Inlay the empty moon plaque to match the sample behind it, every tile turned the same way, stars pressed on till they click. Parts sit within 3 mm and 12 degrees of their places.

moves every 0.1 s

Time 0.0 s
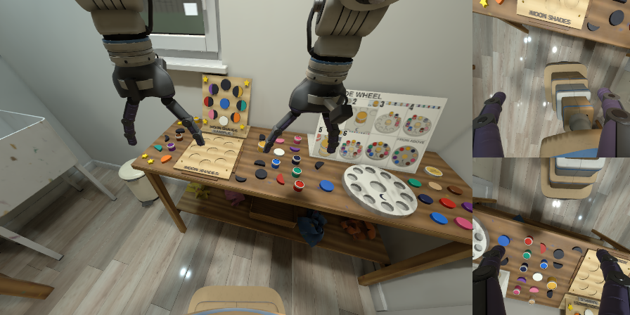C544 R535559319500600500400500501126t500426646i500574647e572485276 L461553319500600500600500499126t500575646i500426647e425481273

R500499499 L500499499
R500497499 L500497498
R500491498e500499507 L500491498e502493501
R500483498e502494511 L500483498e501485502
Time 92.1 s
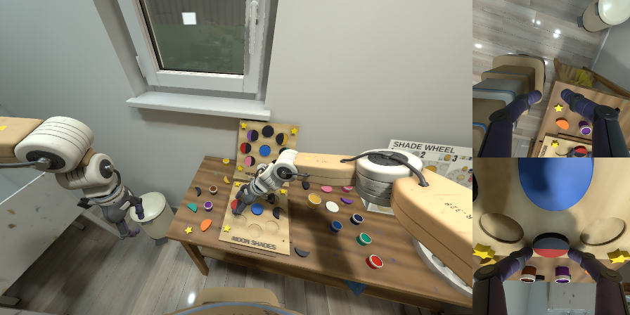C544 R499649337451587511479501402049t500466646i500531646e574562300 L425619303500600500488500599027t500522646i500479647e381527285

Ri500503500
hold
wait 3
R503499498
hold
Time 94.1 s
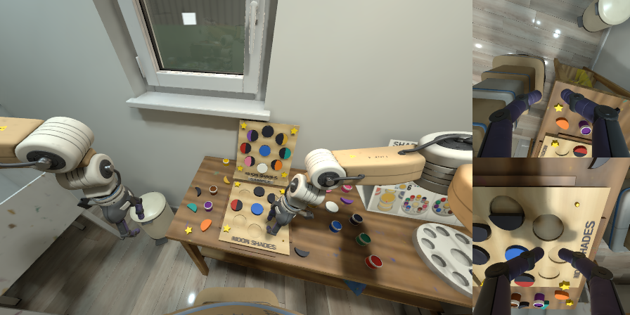C544 R532641311478597506476501403016t500483644i500516644e594550298 L425620303500600500488500599027t500522646i500479647e380527285

R549499461496502487500t500497502i500504502
R547500462496501487500e514492495
R543502466496501488500e509495496
R536505471496501490500t500499500i500501500e507498497
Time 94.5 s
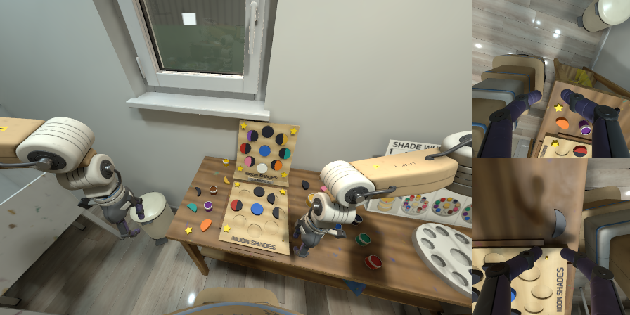C544 R551642296494600502474501404025t500479646i500521647e601548295 L424620303500600500488500599027t500522646i500479647e380527285

R524506480497501493500
R514506489499500495500
R506503494
R502500497
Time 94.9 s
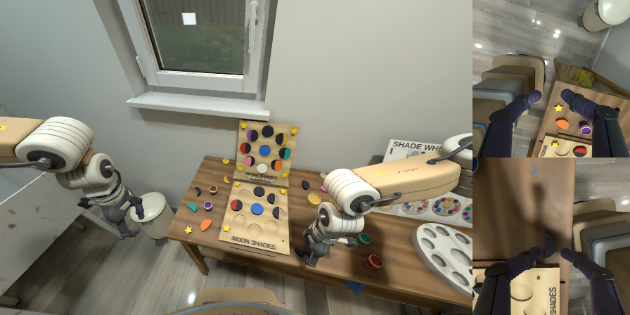C544 R556644292500600501473501404026t500479646i500521647e602548295 L424620303500600500488500599027t500522646i500479647e380527285

hold
hold
R498507499500503500500
R497515500500505500500
R498516500
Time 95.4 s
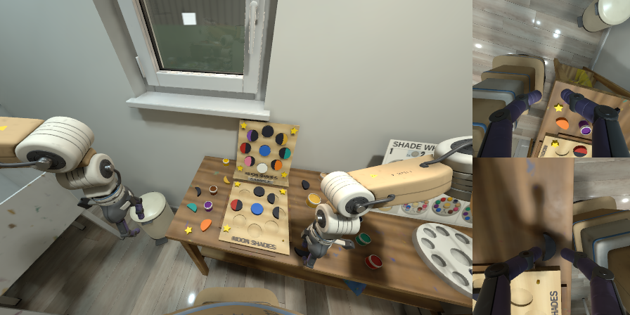C544 R556648292500600500470500405026t500479646i500521647e601551295 L424620303500600500488500599027t500522646i500479647e380527285

R499512499t500506500i500495500
R500506499
Rt500506500i500495500
Rt500506500i500495500
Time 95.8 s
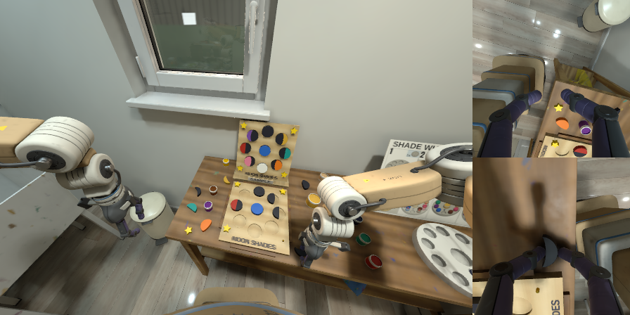C544 R555652292500600500469500405016t500484646i500517647e601554295 L424620303500600500488500599027t500522646i500479647e380527285

Rt500506500i500495500
Rt500503498i500496498
Rt500505497i500490496
Rt500508496i500486494
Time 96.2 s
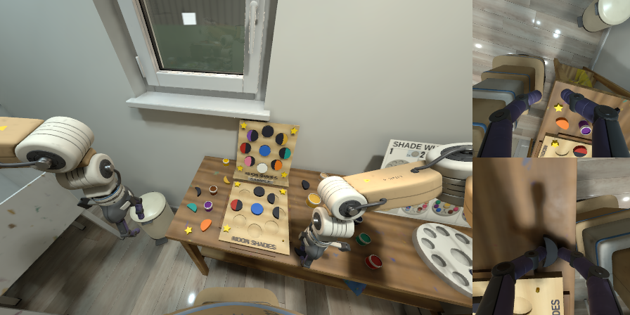C544 R556651292500600500469500405013t500486646i500516647e601554295 L424620303500600500488500599027t500522646i500479647e380527285

hold
Rt500509496
hold
hold
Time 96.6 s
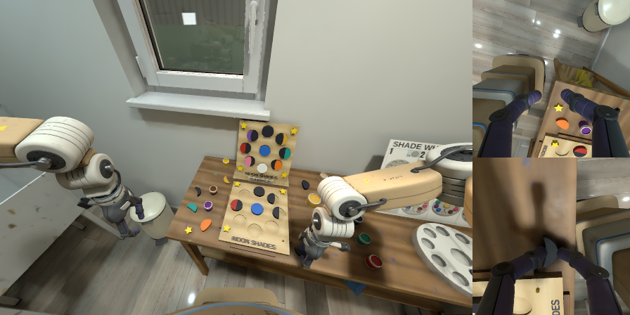C544 R556652292500600500469500405012t500486646i500515646e601554295 L424620303500600500488500599027t500522646i500479647e380527285

hold
R500494499
R500487500500502500500
R495478504500510500500
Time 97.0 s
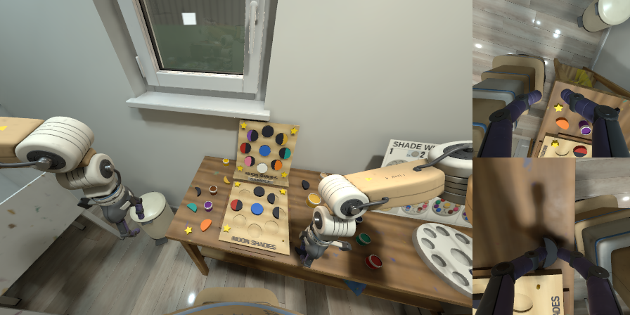C544 R555650292500600500469500405012t500486646i500515646e601552295 L424620303500600500488500599027t500522646i500479647e380527285

R488472509500519500500
R481475516500530500500
R476482520499538500500e475484511
R474489521499542500500e472486511
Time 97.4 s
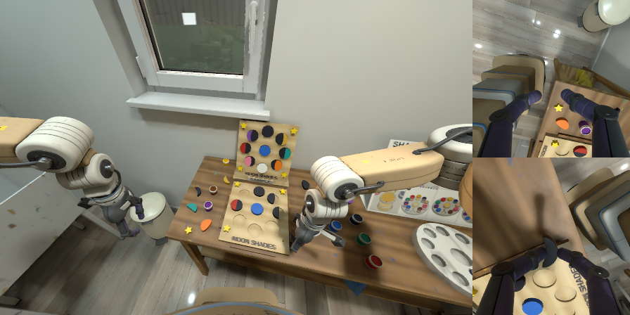C544 R548639299500600500432500427012t500486646i500515646e594545299 L424620303500600500488500599027t500522646i500479647e380527285

R473495522500543500500e472495509
R473499522501543500500
R475502521501542500500
R476504520500539500500
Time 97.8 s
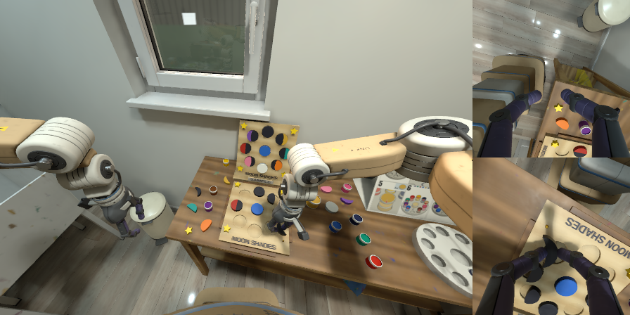C544 R536639309501600500401500483012t500486646i500515646e582546302 L425620303500600500488500599027t500522646i500479647e381527285

R480506516500532501500
R487507511501523501500
R494507505501512500500
R498504502501505500500
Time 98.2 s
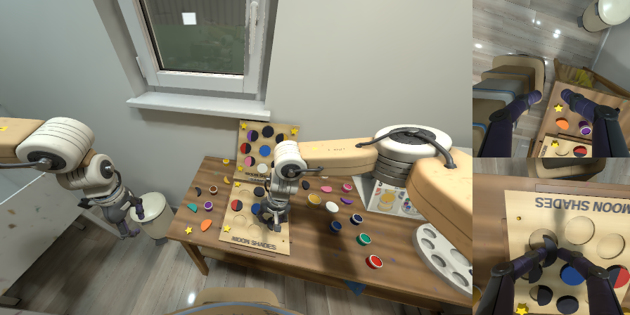C544 R530642314500600499402500518012t500486646i500515646e576550302 L425620303500600500488500599027t500522646i500479647e381527285

hold
hold
R501499498501500500500
hold
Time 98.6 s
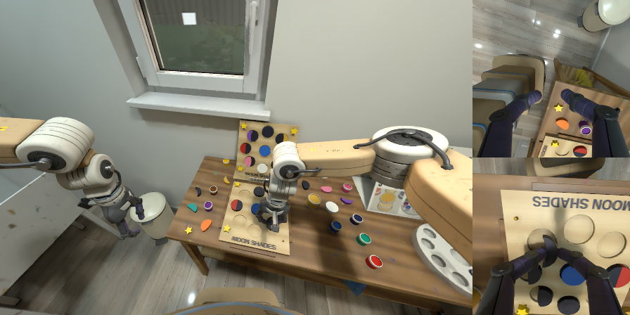C544 R529643315500600500402500520012t500486646i500515646e575551302 L425620303500600500488500599027t500522646i500479647e381527285

hold
R501504499
R502510499
R502510499
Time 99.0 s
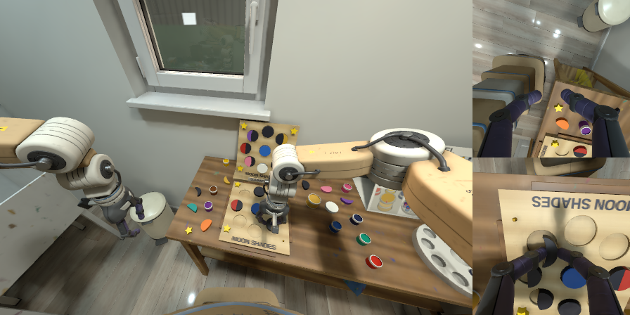C544 R530645315500600500402500520012t500486646i500515646e575552302 L425620303500600500488500599027t500522646i500479647e381527285

R501508498
R500506498
R500503499t500506498i500490496
R500501499t500502499i500496499
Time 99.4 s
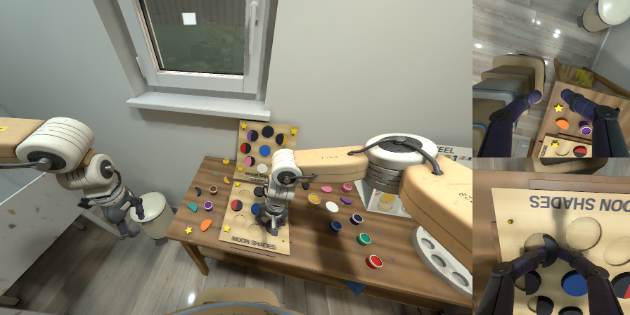C544 R529649314500600500402500520012t500486646i500515646e574554302 L425620303500600500488500599027t500522646i500479647e381527285

Rt500499500i500501500
R501499499t500497500i500503500
Rt500496500i500504500
hold
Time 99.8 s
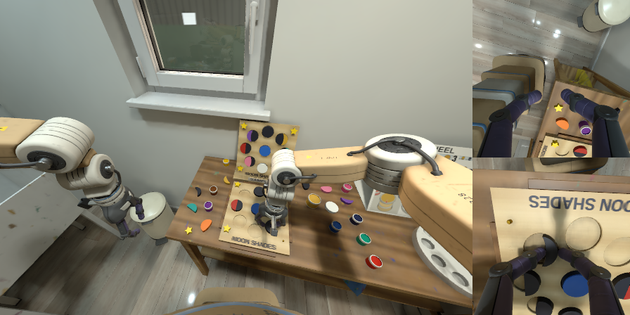C544 R529649314500600500402500520017t500484646i500517647e574554302 L425620303500600500488500599027t500522646i500479647e381527285

Rt500497500
hold
hold
hold
R501494499
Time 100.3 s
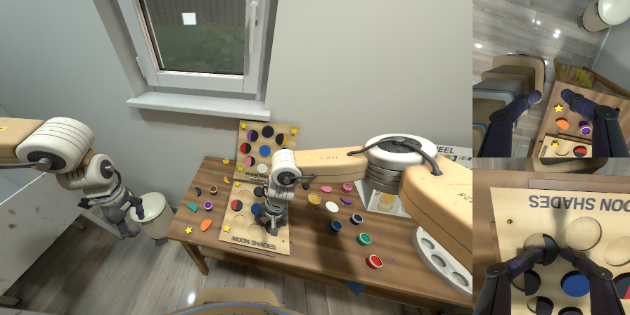C544 R529649314500600500402500520023t500480646i500520647e574554302 L425620303500600500488500599027t500522646i500479647e381527285

R504489499t500494500i500506500
R518488497500496501500t500482500i500517500
R536491495499490500500e533488497
R551495497499486500500t500489500e543487493
